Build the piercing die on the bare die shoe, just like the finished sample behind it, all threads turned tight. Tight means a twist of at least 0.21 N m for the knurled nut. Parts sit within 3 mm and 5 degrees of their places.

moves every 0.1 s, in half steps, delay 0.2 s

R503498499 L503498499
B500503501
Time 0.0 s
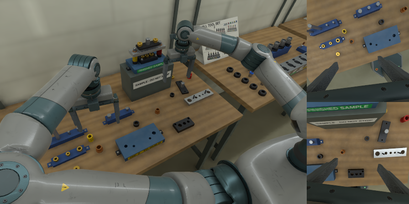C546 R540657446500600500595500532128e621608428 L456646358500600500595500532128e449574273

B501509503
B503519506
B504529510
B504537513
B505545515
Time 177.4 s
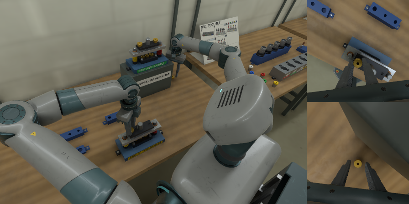C546 R546706517500600500410500544046e606628457 L484679375500600500538500592028e417601323

L499502496502638501500
L499502497500640500500
L501502498500640500500e495528502
R499496497 L501502498500640500500
L501502498500642500500
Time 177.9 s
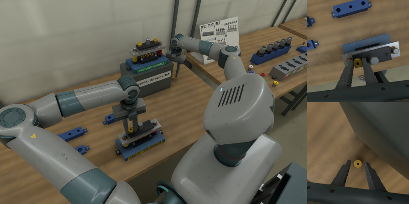C546 R546706517500600500410500544046e606628457 L483679375500600500597500522028e416607324

L501502498500642500500
L501502498500640500500e497524503
L501502498500640500500
L501502498500640500500
L501502498500642500500
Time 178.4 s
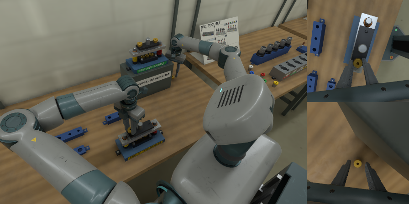C546 R546706517500600500410500544046e606628457 L483679375500600500567500426028e415611324

L501502498501642498500
L503502499501640498500e501522504
L503502499500640500500
L503502499500640500500
L503502499500642500500
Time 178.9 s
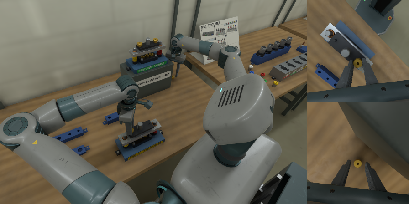C546 R546706517500600500410500544046e606628457 L483679375500600500468500405028e415616325

L503502499500640500500
L503502499500640500500
L503502499500640500500e501520504
L503502499500642500500
L503502499500642500500
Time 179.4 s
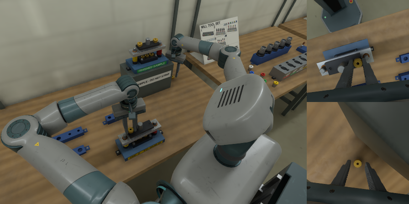C546 R546706517500600500410500544046e606628457 L483679375500600500402500482028e415620326

L501502498500632500500
L501502498500592500500
L501502498500548500500
hold
hold
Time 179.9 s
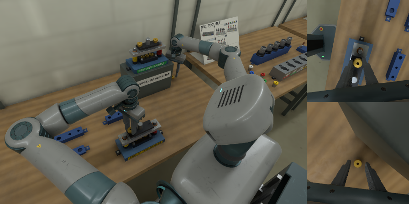C546 R546706517500600500410500544046e606628457 L483679375500600500425500566028e415623327

hold
L501504498500500500510
hold
hold
hold
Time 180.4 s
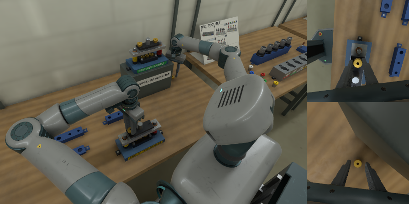C546 R546706517500600500410500544046e606628457 L484680375500600499428500569038e415624327

L499496496500492500500e499486497
L499496496500454500500e500454494
L501498498500408500500
L501498498500376500500
L501498496500364500500e499478496
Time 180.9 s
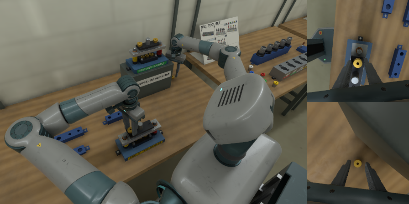C546 R546706517500600500410500544046e606628457 L483680375500600499418500557038e415618326

L499498496502362501500
L499498496502362501500
L499498497500362500500e501480496
L499496497500362500500
L501496498500364500500e501490498
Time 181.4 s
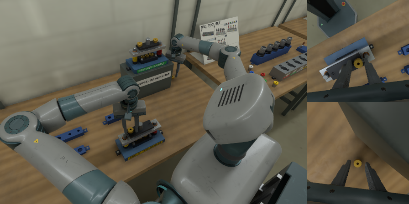C546 R546706517500600500410500544046e606628457 L484680375500600500409500459038e415613325

L501498496500368500500
L501498496500368500500
L499498497500366500500
L499498497500364500500
L499498497500362500500
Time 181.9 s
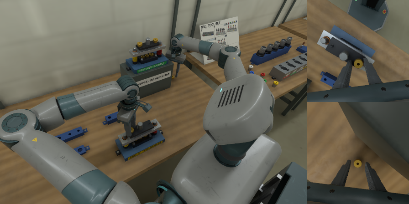C546 R546706517500600500410500544046e606628457 L483679375500600500487500401038e415610324

L499498496500362500500
L501498496500362500500e504476499
L501498496500362500500
L501498498500362500500
L501498498500360500500
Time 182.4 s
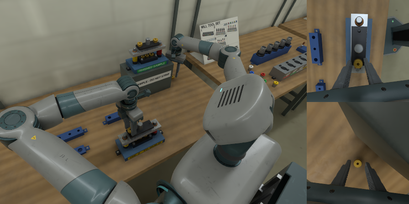C546 R546706517500600500410500544046e606628457 L483679375500600500580500440038e416605324

L499498497500360500500e507472498
L499498496500360500500
L499496496500362500500
L499498496500362500500
L499498497500362500500
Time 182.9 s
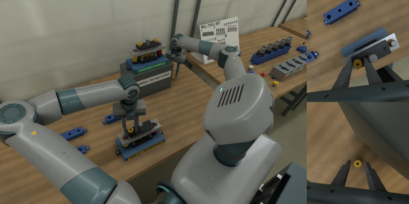C546 R546706517500600500410500544046e606628457 L483679375499600500591500540038e417599323

L499498497500362500500e509472499
L501496498500390500500
L501498496502436501462
hold
hold
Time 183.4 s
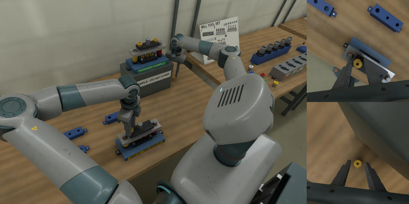C546 R546706517500600500410500544046e606628457 L483679375499600499519501598038e419593323

hold
hold
L499498497501530498500
L499500497501576498500
L499500497500614500500
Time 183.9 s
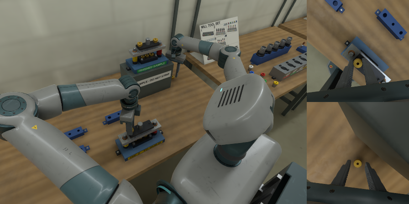C546 R546706517500600500410500544046e606628457 L483679375499600500518500598028e419594323

L501500498500632500500
L501500498500638500500e492530504
L501500498500640500500
L501500498500640500500
L501500498500640500500
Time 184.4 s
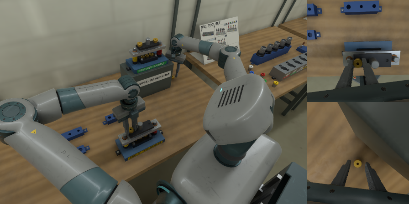C546 R546706517500600500410500544046e606628457 L483679375499600500590500543028e417600323

L501500498500640500500e494530504
L501500498500640500500
L501500498500640500500
L501500498500640500500
L501500498500642500500e497524503
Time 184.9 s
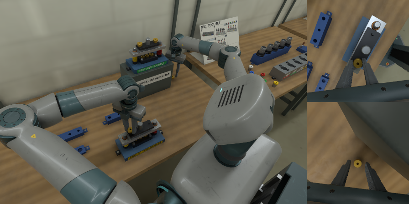C546 R546706517500600500410500544046e606628457 L483679375500600500581500441028e416606324

L501500498500640500500
L501500498500640500500
L501500498500640500500
L501500498500640500500
L501500498500640500500e500524506
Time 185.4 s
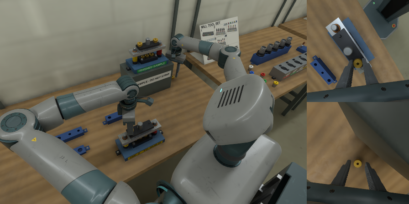C546 R546706517500600500410500544046e606628457 L483679375500600500488500401028e415612324

L501500496500640500500
L501500496500640500500
L501500498500640500500e501516504
L501500498500640500500
L501500498500640500500
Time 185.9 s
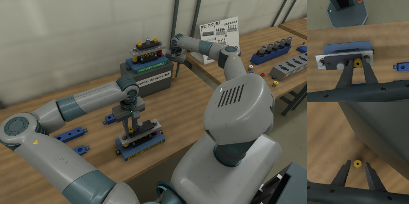C546 R546706517500600500410500544046e606628457 L483679375500600500407500463028e415616325

L501500498500640500500
L501500498500640500500
L499500497500620500500
L499500497500574500500
L499500497500532500500
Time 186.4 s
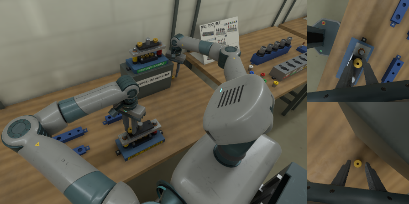C546 R546706517500600500410500544046e606628457 L483679375500600499421500561028e415620326

hold
hold
hold
L501500498500500500510
hold
hold
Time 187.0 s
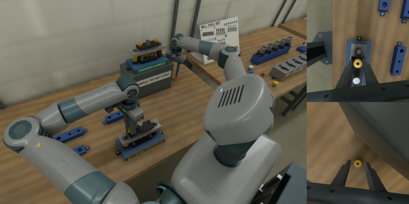C546 R546706517500600500410500544046e606628457 L483679375500600499431501572028e415621326

L499498496
L499496496502480501500
L499496496502436501500e498486495
L501498496500396500500
L501498498500372500500
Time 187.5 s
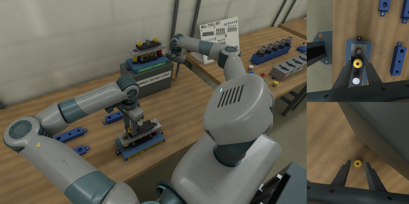C546 R546706517500600500410500544046e606628457 L483679375500600500426500567038e415620326

L501500498500366500500
L501498498500364500500
L499498496500364500500e499482496
L499498496500364500500
L499498496500364500500
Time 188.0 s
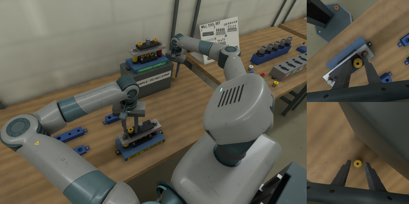C546 R546706517500600500410500544046e606628457 L483679375500600500403500478038e415617325

L501498498500364500500
L501498498500364500500e504476499
L501498498500364500500
L501498498500364500500
L499498496500364500500
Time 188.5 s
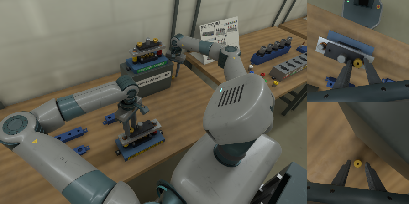C546 R546706517500600500410500544046e606628457 L483679375501600500470500405038e415612324

L501498496500364500500
L501500496500364500500
L501500498500364500500e504476499
L499498497500364500500
L499498497500364500500
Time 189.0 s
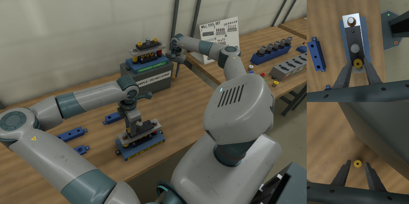C546 R546706517500600500410500544046e606628457 L483679375500600500567500426038e416607324

L499498496500364500500
L501498496500364500500e506476500
L501498496500364500500
L501498498500364500500
L499498497500364500500
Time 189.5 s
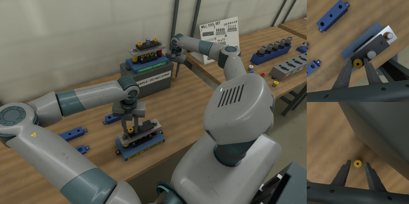C546 R546706517500600500410500544046e606628457 L483679375499600500598500520038e417601324

L499498497500364500500e507472498
L499498497500364500500
L499498496500386500500
L501498496502430501500
L501498496502470501462
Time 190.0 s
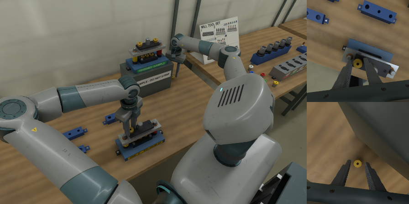C546 R546706517500600500410500544046e606628457 L483679375499600499533501594038e419595323

hold
L501498498501498498500
hold
L501498498501522498500
L501498498500566500500
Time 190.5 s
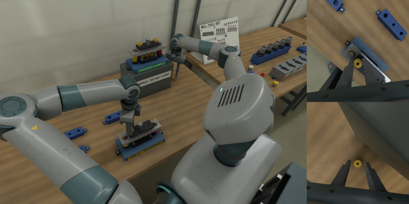C546 R546706517500600500410500544046e606628457 L483679375499600500512500599027e419594323

L501498498500608500500
L501498498500632500500e491528501
L501498498501640498500
L501498498500640500500
L501498498500640500500
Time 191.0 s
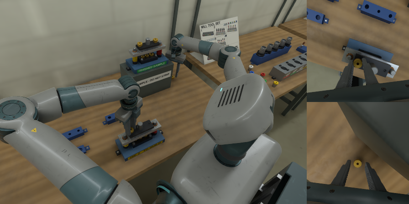C546 R546706517500600500410500544046e606628457 L483679375499600500569501572027e418599323

L501498498501640498500e493528502
L501498498501640498500
L501498496500640500500
L501498496500640500500
L501498496501640498500e497528503
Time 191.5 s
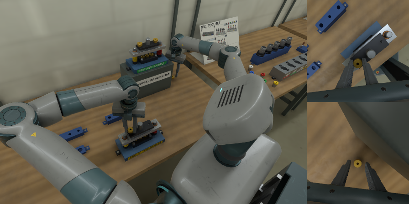C546 R546706517500600500410500544046e606628457 L483679375500600500597500475027e416605324

L501498498501640498500
L501498496500640500500
L501498496500640500500
L501498496500640500500e499522504
L501498496500640500500
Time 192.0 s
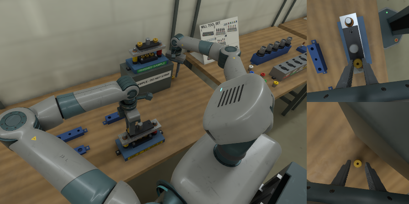C546 R546706517500600500410500544046e606628457 L483679375500600500524500403027e415611324

L501498496500640500500
L501498496500640500500
L501498498498640499500e500522506
L501498496498640499500
L501498496500640500500
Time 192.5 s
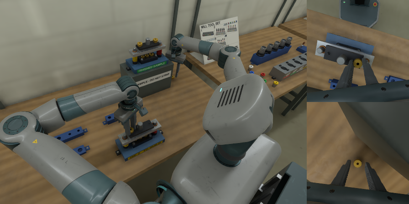C546 R546706517500600500410500544046e606628457 L483680375500600500427500432027e415616325

L501498498500640500500
L501498498500640500500e501518504
L501500498500640500500
L501500496500626500500
L501498498500584500500
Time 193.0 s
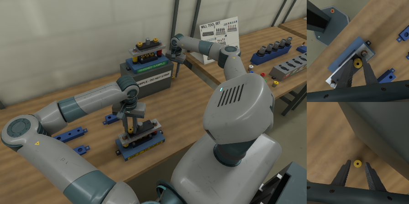C546 R546706517500600500410500544046e606628457 L483680375500600499405500531027e415619326

hold
hold
hold
hold
L501498496500500500511
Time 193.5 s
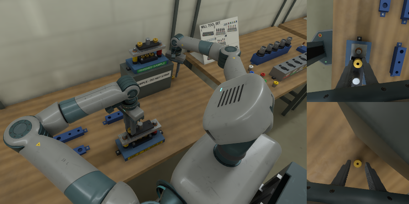C546 R546706517500600500410500544046e606628457 L483680375499600499430500571027e415621327

hold
hold
hold
L499500497500486500500e496488494
L499500497500444500500e496474492
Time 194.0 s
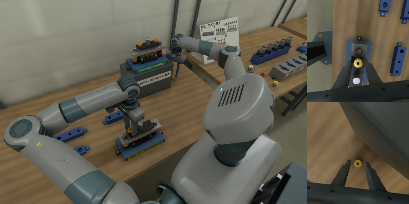C546 R546706517500600500410500544046e606628457 L484680375499600499430500571038e415621327

L499498497500400500500
L499498496500372500500
L501498496502362501500
L501498498502360501500e499480496
L501498498502360501500
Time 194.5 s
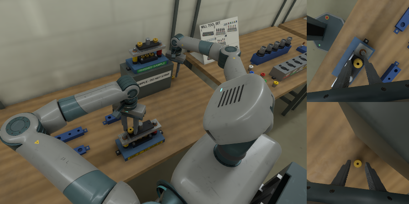C546 R546706517500600500410500544046e606628457 L483680375500600499400500510038e415616325

L501498498500360500500
L501498496500360500500
L499498497500360500500e501480496
L499498497500360500500
L499498497500360500500
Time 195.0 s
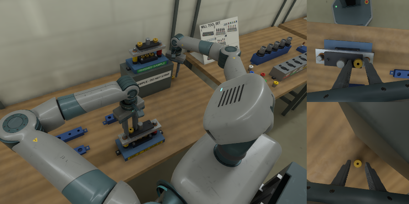C546 R546706517500600500410500544046e606628457 L483680375500600500444500417038e415611325

L501498496500362500500e501478496
L501498496500362500500
L501498498500360500500
L501500496500360500500
L499498497500360500500e507474498
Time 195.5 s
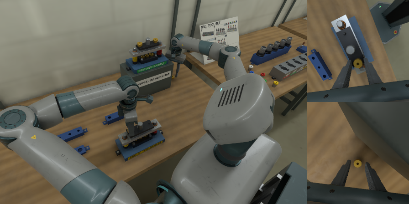C546 R546706517500600500410500544046e606628457 L483680375500600500545500411038e416606324

L499498497500360500500
L499498496500360500500
L501498496500360500500
L501498496500360500500e508472501
L501498498500360500500
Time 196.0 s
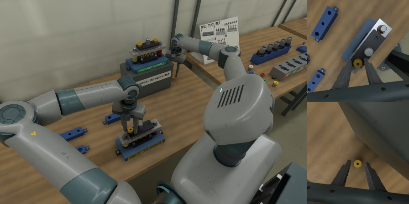C546 R546706517500600500410500544046e606628457 L483680375500600500600500496038e417600323

L499498497500360500500
L499498497500372500500
L499498496500412500500
L501498496500458500461
hold
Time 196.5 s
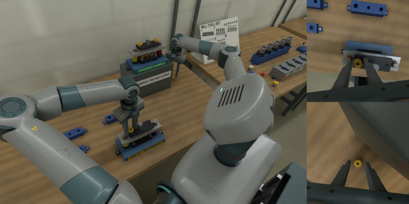C546 R546706517500600500410500544046e606628457 L483680375499600500559500580038e419594323

hold
hold
L501498498500510500500
L501498498500552500500e496510501
L501498498500596500500
L501498498500626500500
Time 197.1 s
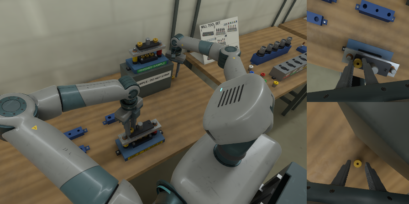C546 R546706517500600500410500544046e606628457 L483680375499600500558501581027e419595323

L501498498500636500500e489530501
L501498498501640498500
L501498498501640498500
L501498498501640498500e491530501
L501498496501640498500
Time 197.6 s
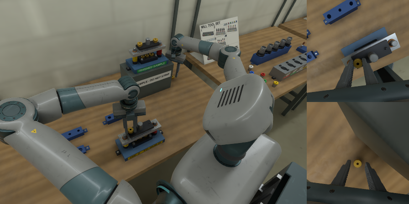C546 R546706517500600500410500544046e606628457 L483680375500600500600500499027e417601324

L501498496501640498500
L501498496500640500500
L501498496500640500500e495528502
L501498496500640500500
L501498496501640498500
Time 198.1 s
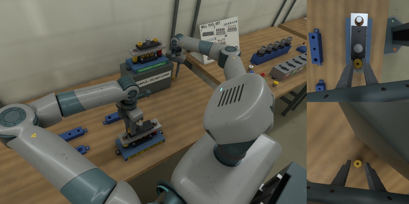C546 R546706517500600500410500544046e606628457 L483680375500600500548500412027e416607324

L501498496501640498500e496524501
L501498496500640500500
L501498496500640500500
L501498496500640500500
L501498496500642500500
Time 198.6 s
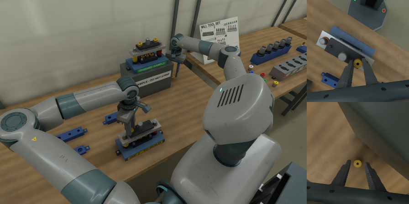C546 R546706517500600500410500544046e606628457 L483680375500600500446500416027e415611325

L501498496500642500500e499522504
L501498496500640500500
L501498498500640500500
L499498497500640500500
L499498497500632500500e499516502
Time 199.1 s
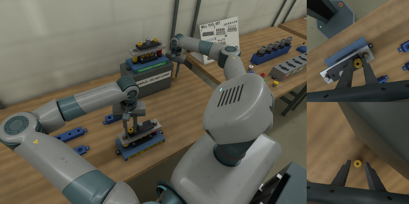C546 R546706517500600500410500544046e606628457 L483680375500600500400500507027e415616325

L499498496500592500500
L501498496500548500500
hold
hold
hold
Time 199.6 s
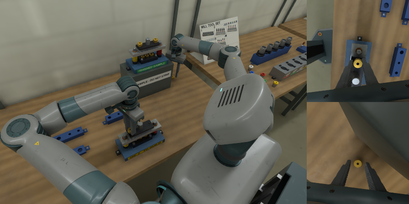C546 R546706517500600500410500544046e606628457 L483680375500600500430500572027e415618326

L501498496500500500511
hold
L499498497
hold
L499500497500492500500
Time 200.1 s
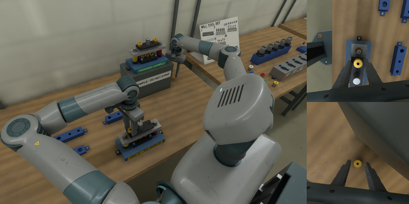C546 R546706517500600500410500544046e606628457 L483680375500600500431500572038e415618326

L501500498500454500500
L501498496500410500500
L501498496500380500500
L499498496500368500500e499482496
L499498497500366500500
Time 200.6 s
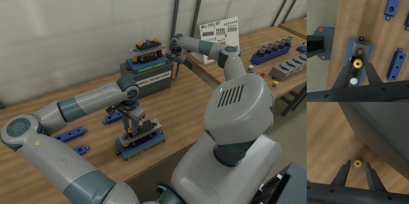C546 R546706517500600500410500544046e606628457 L483680375500600499411500545038e415617326

L499498497500364500500
L501498498500366500500
L501498498500366500500e503482499
L501498498500366500500
L501498496500364500500
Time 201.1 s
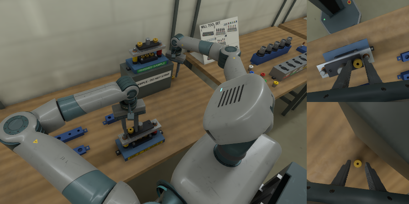C546 R546706517500600500410500544046e606628457 L483680375501600499415500448038e415613325

L499498496500364500500
L501498498500366500500e506474500
L499498497500366500500
L501498498499366502500
L499498496500366500500
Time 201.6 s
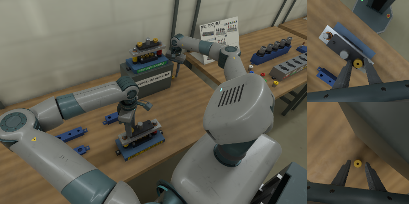C546 R546706517500600500410500544046e606628457 L483680375501600500501500400038e415608324

L501500496500366500500
L499498497500364500500e506478500
L499498497500364500500
L501498498500364500500
L501498496500366500500
